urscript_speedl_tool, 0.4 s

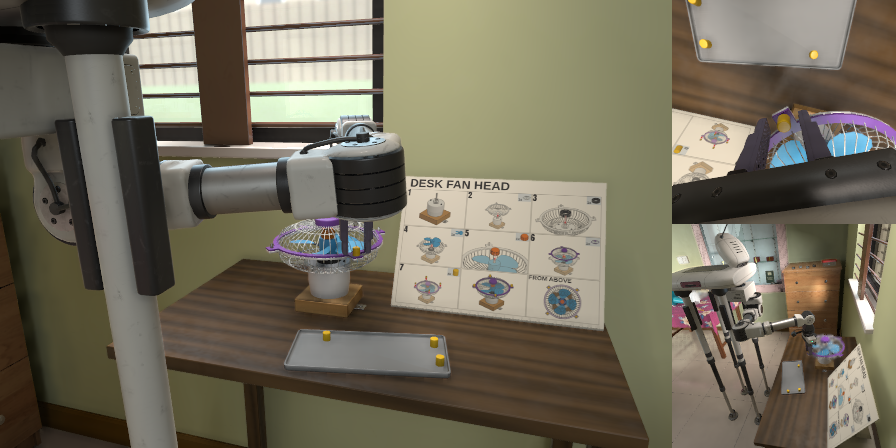R 34 302 960, 0 100 0, -99 0 -16, 34. Base. Camera 1234, -1 26 97, 100 2 0

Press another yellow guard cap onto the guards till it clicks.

speedl(in_tool([0.007, -0.008, -0.056, 0.00, 0.00, 0.07]), a=5)
rq_move(176)
set_base([0.000, 0.000, 0.000])
